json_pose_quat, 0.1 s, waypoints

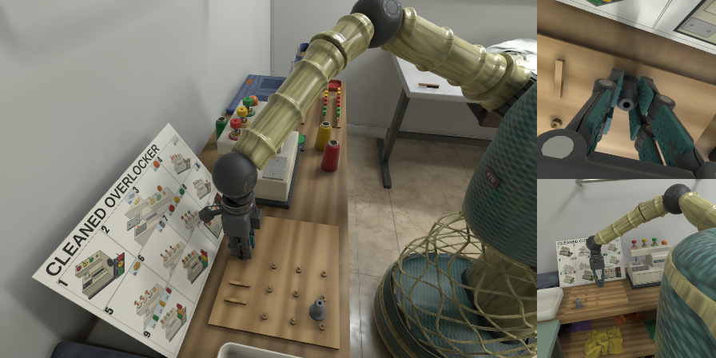R 833 174 33, -1 0 -100, -14 -99 0, 19. Base. Camera 750 582 617, 4 -75 -66, -100 -5 0
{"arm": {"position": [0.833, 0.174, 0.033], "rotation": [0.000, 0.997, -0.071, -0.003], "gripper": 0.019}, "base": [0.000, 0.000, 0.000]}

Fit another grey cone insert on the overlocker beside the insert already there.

{"arm": {"position": [0.833, 0.174, 0.037], "gripper": 0.017}, "base": [0.000, 0.000, -0.001]}
